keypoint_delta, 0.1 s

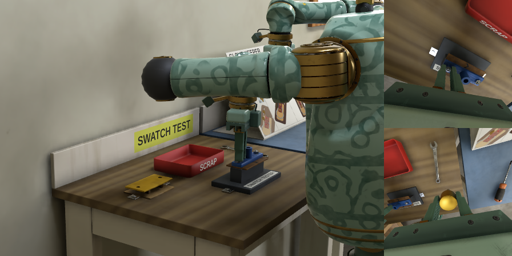R 247 325 1798, -1 100 0, 56 1 83, 37. L 125 445 1514, 0 100 0, 33 0 95, 12. Base. Camera 1387, 0 24 97, 100 -1 0

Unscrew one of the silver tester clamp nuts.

R499499500504500504498500495 L499499500485501489513501510 B500500500
